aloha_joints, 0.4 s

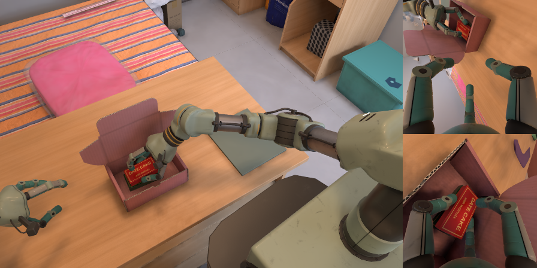R joints 51 13 -62 82 82 -65 57, 559 109 64, 21 68 -70, 93 8 36, 47, tips 0 -36 147, 18 10 143, -32 19 147. L joints 47 54 -33 70 142 -99 -7, 557 338 171, 21 -78 -59, -68 32 -66, 68, tips 0 42 147, 36 -20 147, -37 -21 147. Torso joints 357. Base. Camera 28 287 943, 48 -37 -80, -59 -80 2
[0.823, 0.936, -0.574, 1.221, 2.476, -1.725, -0.128, 0.48, 0.000, 0.042, 0.147, 0.036, -0.020, 0.147, -0.037, -0.021, 0.147, 0.899, 0.225, -1.080, 1.432, 1.433, -1.135, 0.999, 0.33, 0.000, -0.036, 0.147, 0.018, 0.010, 0.143, -0.032, 0.019, 0.147, 0.357, 0.000, 0.000, 0.000]

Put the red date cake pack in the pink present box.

[0.823, 0.936, -0.574, 1.221, 2.477, -1.725, -0.128, 0.48, 0.000, 0.042, 0.147, 0.037, -0.021, 0.147, -0.037, -0.021, 0.147, 0.888, 0.214, -1.086, 1.412, 1.414, -1.121, 0.986, 0.23, 0.000, -0.025, 0.144, 0.017, 0.011, 0.143, -0.020, 0.005, 0.142, 0.357, 0.000, 0.000, 0.000]
